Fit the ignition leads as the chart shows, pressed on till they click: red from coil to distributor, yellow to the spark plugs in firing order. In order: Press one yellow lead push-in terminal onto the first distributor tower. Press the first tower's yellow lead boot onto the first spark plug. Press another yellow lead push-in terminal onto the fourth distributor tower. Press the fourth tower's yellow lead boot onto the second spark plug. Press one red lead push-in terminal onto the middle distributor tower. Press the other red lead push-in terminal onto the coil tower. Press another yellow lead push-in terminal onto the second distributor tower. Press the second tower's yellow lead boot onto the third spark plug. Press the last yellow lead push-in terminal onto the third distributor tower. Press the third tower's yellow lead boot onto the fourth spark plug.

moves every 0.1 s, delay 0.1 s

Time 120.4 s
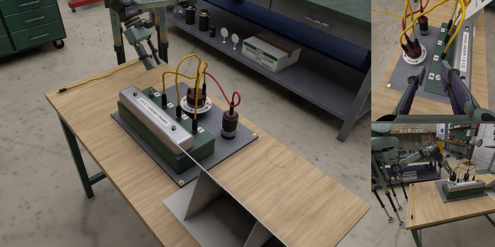C542 R470656514544583466445494417036e503625602

R485519542510482515500e506497509
R474518534508482514500e500500500
R461517522507484512500e492505487
R452516514505484511500e486507480
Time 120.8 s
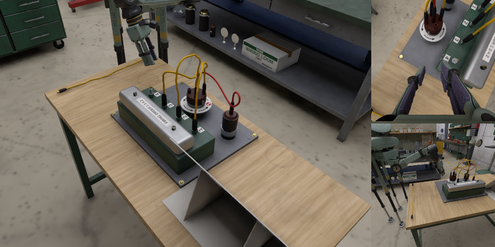C542 R463664530532594484468495405036e503626602

R446514510504485510500e480498480
R445514509503485510500e479492483
R444513508502485511500e479496482
R444513508502485511500e481504481
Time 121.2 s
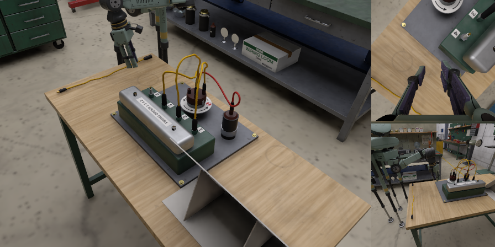C542 R441670534521598495489497401036e495624594

R445513508501485511500e482508481
R444513508500485511500e482509482
R445513507499485510500e482509483
R444514507499485510500
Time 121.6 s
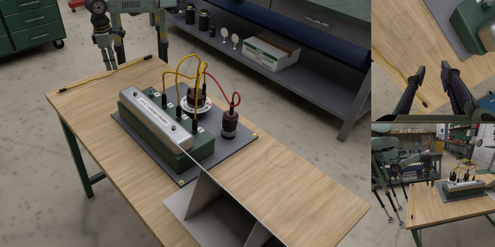C542 R418675537507600498511498401036e487627587

R444513507499485511500
R443514508498485511500
R445513507497486510500
R444513508497486510500
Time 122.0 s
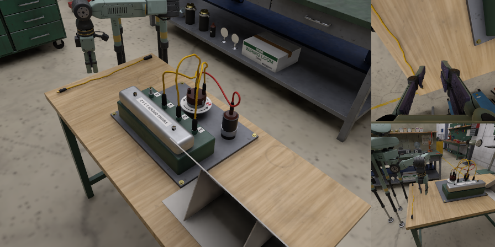C542 R395680540494600496532499405036e479632580

R444512507496485510500
R445513507496485510500e477504489
R449516506495486509500
R457518505496489507500
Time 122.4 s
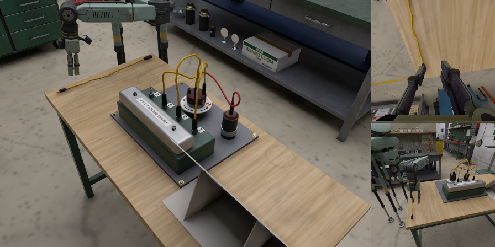C542 R372686543482598489551500414036e468634575

R468522504497492506500
R480525502498495504500e492509495
R491525501498497502500
R497521500
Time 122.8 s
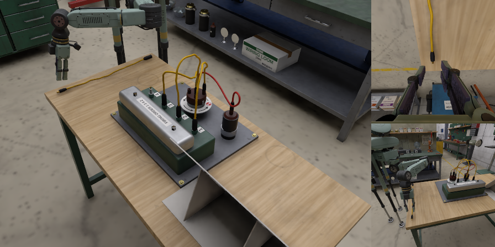C542 R360695544478596483560500420036e463638572

R500512499
hold
hold
hold
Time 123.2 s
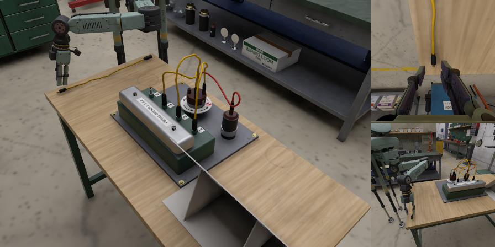C542 R360700544477596482561500421036e463640572

R500508500500499500490
R500517499
R500523498501499500500
R499522498501499500500
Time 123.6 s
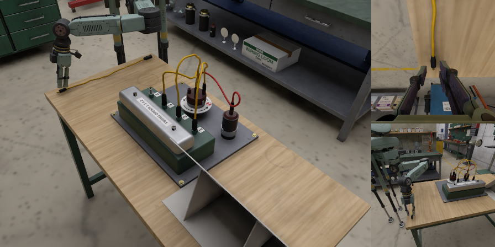C542 R360705544478596482562500421026e463643571

R500519499e498506498
R500513500500499500500
R500505500
hold
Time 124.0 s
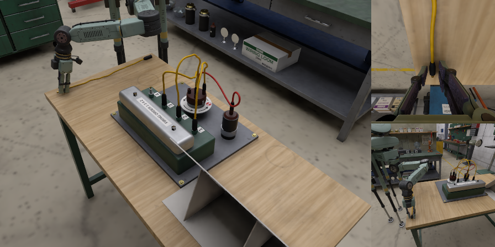C542 R360710543478596482563500422026e462644571

hold
R500502501500500500474
hold
hold
hold
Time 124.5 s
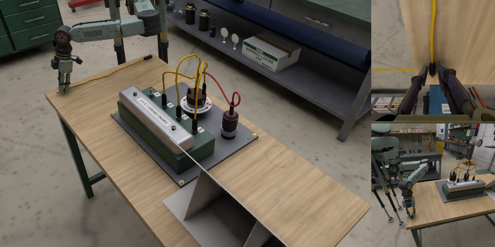C542 R360710543478596482563499422019e462644571

hold
hold
hold
hold
